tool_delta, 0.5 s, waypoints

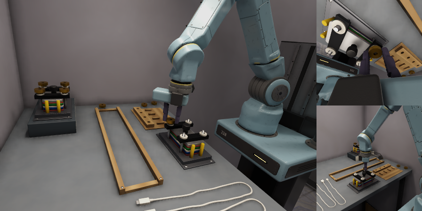R 80 230 522, 0 100 0, -96 0 29, 27. Camera 318, 4 34 94, 99 -11 0

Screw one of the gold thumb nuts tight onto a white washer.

R512508500500500629491
